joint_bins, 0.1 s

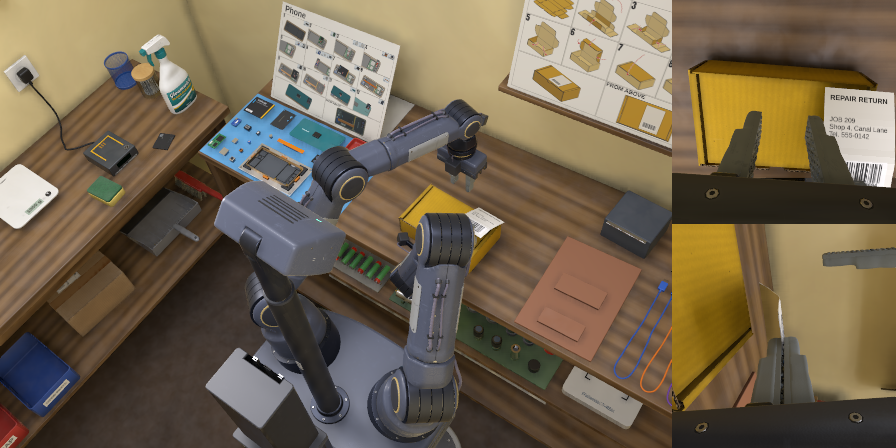R joints -40 43 -3 132 49 -73 -113, 482 -51 135, 96 -9 -26, 26 -2 97, 0. L joints -34 53 -21 56 -2 80 15, 572 20 168, 0 0 -100, -10 -100 0, 34. Torso joints 448. Base. Camera -317 -519 1511, 38 44 -81, 60 -79 -15

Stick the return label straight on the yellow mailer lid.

123 134 131 122 136 126 126 0 128 128 128 128 128 128 128 79 128 128 128 128
